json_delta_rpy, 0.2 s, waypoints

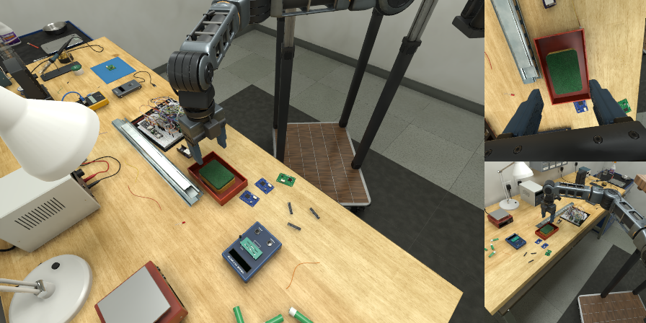R 726 -508 132, 0 0 -100, -71 71 0, 68. Camera 1158 -374 603, -64 -8 -77, -4 100 -7

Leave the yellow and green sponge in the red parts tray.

{"done": true}
